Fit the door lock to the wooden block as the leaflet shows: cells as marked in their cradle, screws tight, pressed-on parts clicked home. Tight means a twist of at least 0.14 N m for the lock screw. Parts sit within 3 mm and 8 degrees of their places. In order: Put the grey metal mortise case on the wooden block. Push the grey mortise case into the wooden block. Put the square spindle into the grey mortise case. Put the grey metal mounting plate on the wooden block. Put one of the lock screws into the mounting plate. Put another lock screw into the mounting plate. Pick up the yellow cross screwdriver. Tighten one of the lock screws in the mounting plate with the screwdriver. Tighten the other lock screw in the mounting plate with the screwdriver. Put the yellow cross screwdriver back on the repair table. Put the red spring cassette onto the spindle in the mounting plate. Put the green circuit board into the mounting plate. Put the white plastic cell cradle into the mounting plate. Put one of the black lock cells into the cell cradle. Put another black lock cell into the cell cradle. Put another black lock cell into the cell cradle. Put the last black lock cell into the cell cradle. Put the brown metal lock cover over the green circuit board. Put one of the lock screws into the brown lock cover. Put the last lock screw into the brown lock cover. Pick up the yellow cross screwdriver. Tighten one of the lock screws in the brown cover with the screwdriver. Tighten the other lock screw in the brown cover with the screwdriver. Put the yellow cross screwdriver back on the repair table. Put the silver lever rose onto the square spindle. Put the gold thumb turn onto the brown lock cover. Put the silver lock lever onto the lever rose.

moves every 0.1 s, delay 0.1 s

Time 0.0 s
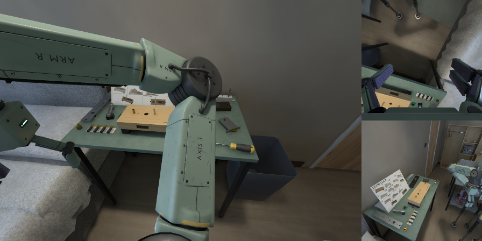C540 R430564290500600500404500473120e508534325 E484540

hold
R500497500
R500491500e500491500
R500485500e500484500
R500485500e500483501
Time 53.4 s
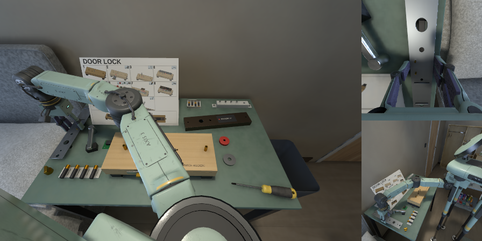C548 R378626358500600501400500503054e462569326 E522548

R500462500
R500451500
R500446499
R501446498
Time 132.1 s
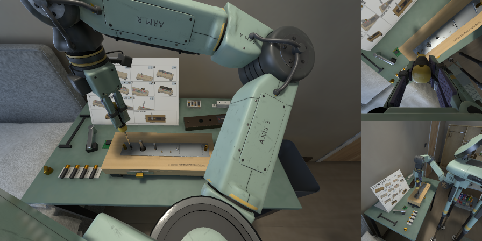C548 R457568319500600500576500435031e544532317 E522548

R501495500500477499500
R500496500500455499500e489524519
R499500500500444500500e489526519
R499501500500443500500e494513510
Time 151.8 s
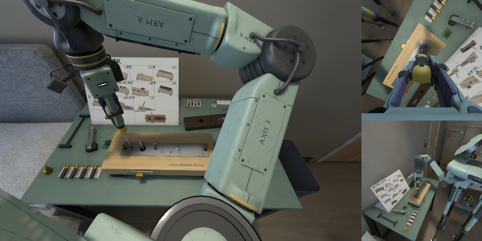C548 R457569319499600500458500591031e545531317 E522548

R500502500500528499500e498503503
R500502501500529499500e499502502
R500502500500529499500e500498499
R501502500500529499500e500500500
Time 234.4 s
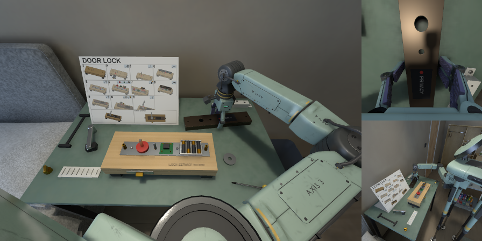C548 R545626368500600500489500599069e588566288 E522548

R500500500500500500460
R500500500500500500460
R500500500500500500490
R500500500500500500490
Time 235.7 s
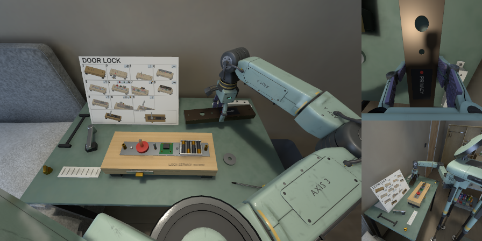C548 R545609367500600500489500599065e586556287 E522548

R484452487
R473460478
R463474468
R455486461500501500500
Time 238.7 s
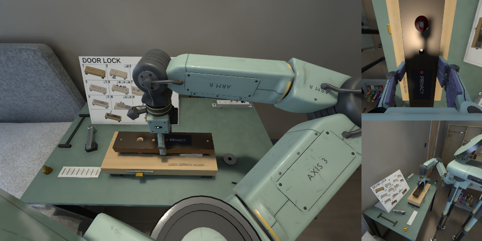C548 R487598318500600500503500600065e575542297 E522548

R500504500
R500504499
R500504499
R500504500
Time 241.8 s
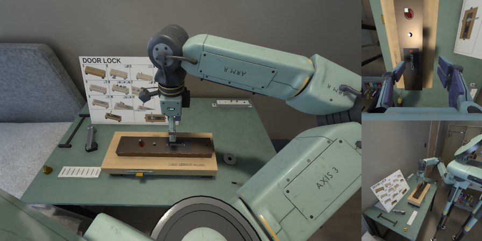C548 R502589332499600500503500600067e581545290 E522548

R546509543500500499463
R546509544
R546510544e504501493
R545510542e501495495
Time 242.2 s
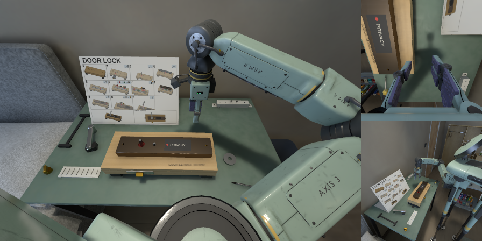C548 R519592348499600499503501600037e584550288 E522548

R547509543e500501501
R547509544
R547510544
R545509543
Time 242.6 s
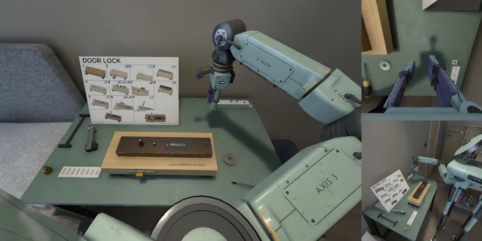C548 R539596367499600499503501600030e583552291 E522548

R546510543
R545510543
R545510542
R541511539
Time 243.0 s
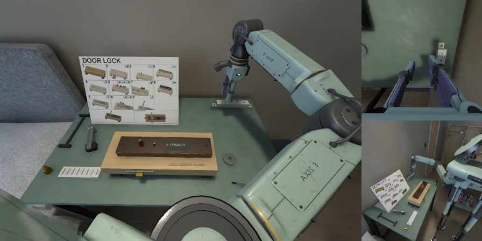C548 R559599385499600499503501600030e578556300 E522548

R536514534
R528516527
R518518517
R508518508
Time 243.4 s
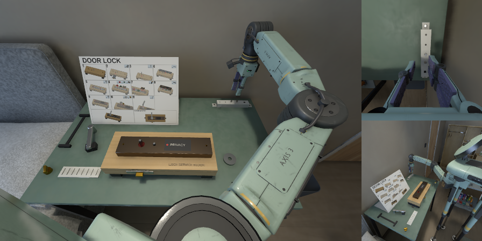C548 R573605398499600499503501600030e571559310 E522548

R502512502501500499500
R500504500
hold
hold
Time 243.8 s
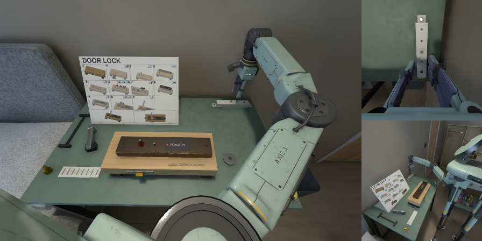C548 R574609399500600500503500600030e572561309 E522548

R496505501500500500488
R492511500
R492518500
R496522500
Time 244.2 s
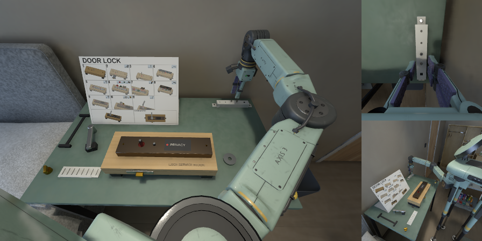C548 R571612399500600500503500600022e572563309 E522548

R498521500
R499516500
R499509500
hold
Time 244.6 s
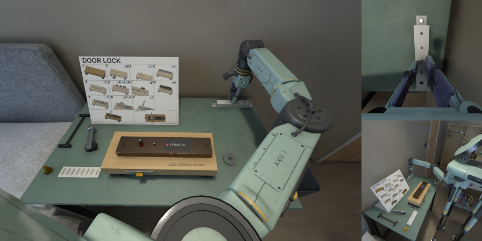C548 R571620399500600500503500600018e573566309 E522548

hold
R500499500500500500482
hold
hold
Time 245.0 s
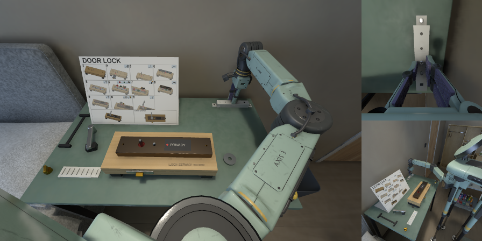C548 R571620399500600500503500600014e573566309 E522548

R500500500
hold
hold
hold
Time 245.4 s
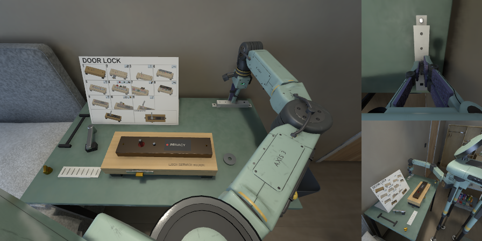C548 R571620399500600500503500600008e573566309 E522548

hold
R500491500
R498481499500501500500
R489473492500506500500
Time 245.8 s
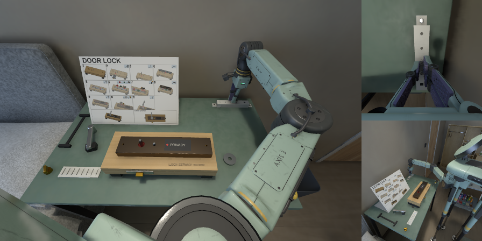C548 R570616399500600500503500600008e573564309 E522548

R477471484500513500500
R467474478500519500500
R460481473499523500500
R455486469499525501500
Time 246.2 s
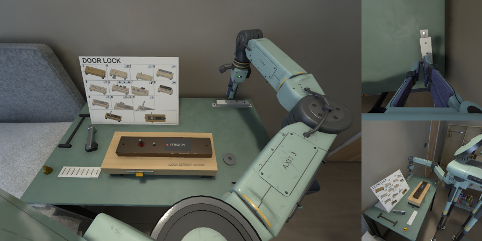C548 R557606390501600501529499596008e577558302 E522548

R453488467499527501500
R453489467499527501500
R452490467499527501500
R449491466499529501500
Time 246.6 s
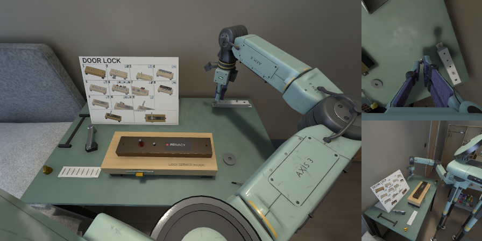C548 R539601378501600501560499580008e579552297 E522548

R449492466499529501500
R450492466500528501500
R450492466500529501500
R448491465499529501500e491492508
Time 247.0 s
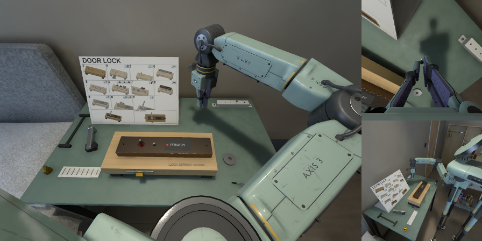C548 R517598363501600501588499548008e576543295 E522548

R448491466499528501500e489496513
R448492466499529501500e486498517
R449492465499530501500e482497519
R448492465499529500500e479499523
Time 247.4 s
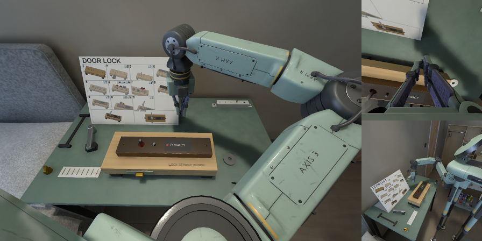C548 R495594348501600500600499506008e570541302 E522548

R450491466500528500500e475499526
R449491466500529501500e471495525
R450492466499529501500e467495525
R451493467499528501500e462499527
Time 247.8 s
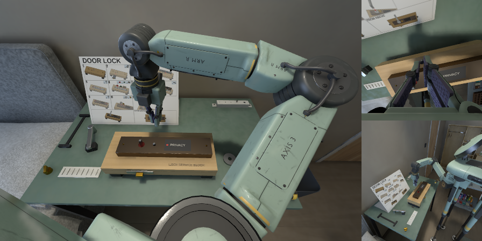C548 R473590333501600501593499464008e558539313 E522548

R454494469500526501500e461499525
R459498473500523501500e461502523
R466504477499519500500e468500517
R479512487499512500500e481501510
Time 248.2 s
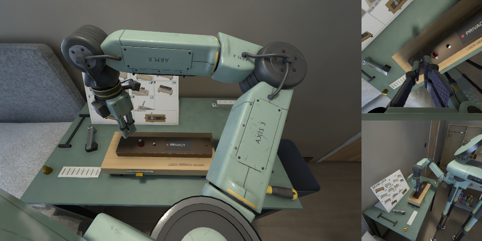C548 R452589319501600500572499430008e541539323 E522548

R492515495
R499510499500501501500
hold
R500500500
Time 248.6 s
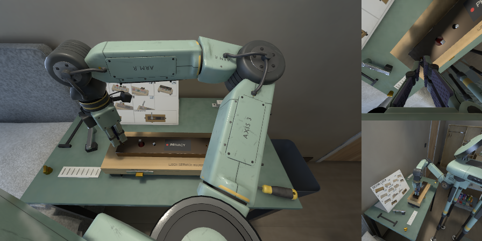C548 R451593318501600500569499427008e540540324 E522548

hold
hold
R499501500
R499502500
R499503500
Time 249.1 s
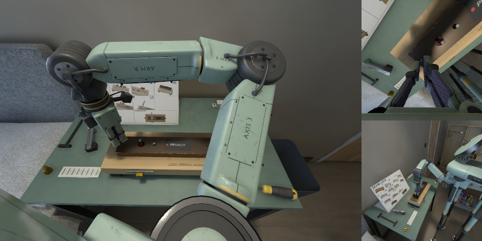C548 R450594318501600500569499427008e540540324 E522548

R500504500
R500505500
R500505500
R500505500
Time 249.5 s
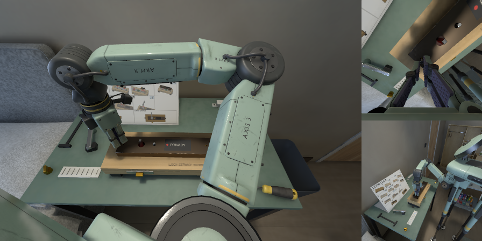C548 R450596318501600500569499427008e540540324 E522548

R500505500
R500505500
R500505500
R500505500
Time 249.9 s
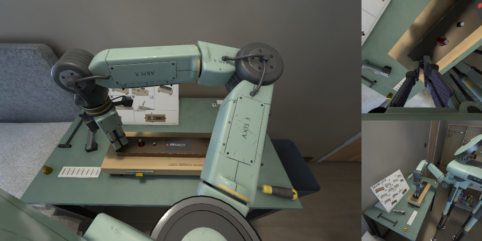C548 R450598318501600500569499427008e540541325 E522548

R500505500
R500504500
R500504500
R500500500
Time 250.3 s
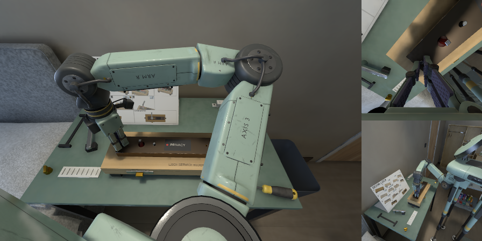C548 R450599318501600500569499427008e540542325 E522548

hold
hold
hold
hold
hold
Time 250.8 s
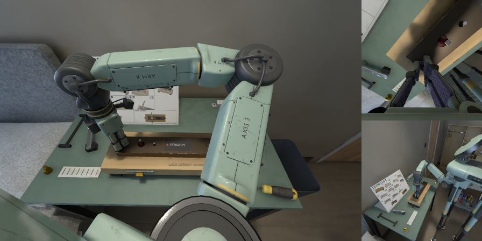C548 R450599318501600500569499427008e540541325 E522548

R500500500500500501510
R500500500500500501509
hold
hold
hold
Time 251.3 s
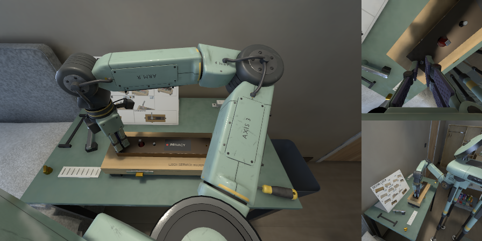C548 R450599318500600500569500427017e540542325 E522548

hold
R500490500
R503480502
R516479511500503500500
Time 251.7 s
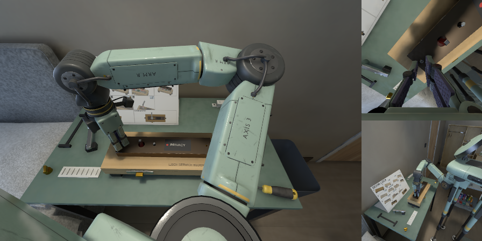C548 R451595318500600500569500427017e541540324 E522548

R532484522500506500513
R544493530500508500500e539509482
R551501534500509499500e542515480
R552505535500510499500e540515478
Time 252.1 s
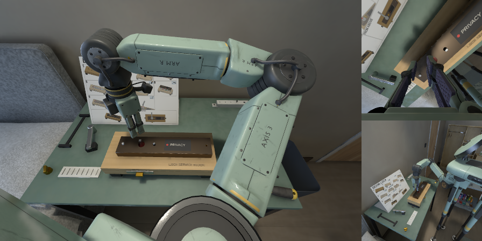C548 R471591332500600500559500419030e557543316 E522548

R554506537500510499500e537515477
R554506536500510500500e532514477
R554507537500510500500e528513478
R553506536501510499500e523511480
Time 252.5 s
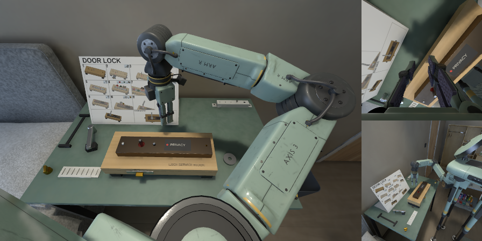C548 R494594348499600499546500411030e571550306 E522548

R553506536501510499500
R554506537500510499500
R553506536500510499500
R553506536501510499500
